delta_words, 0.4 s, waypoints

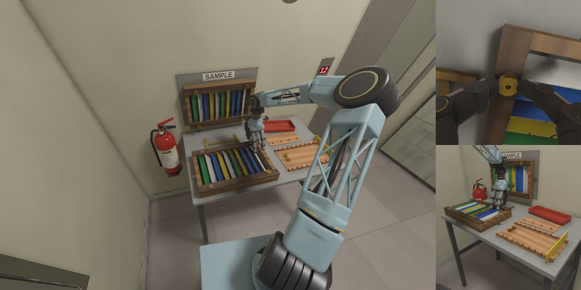R 215 701 768, -1 100 0, 39 1 -92, 20, tips 0 -23 175, 30 95 176, 0 20 177, -30 97 176. Base. Camera 796, 0 70 71, 100 0 0

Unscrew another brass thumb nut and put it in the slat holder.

R right 3 up 15 near 1 cw 3 close 15t500515494i500500500m500479491r500500500 B500500500
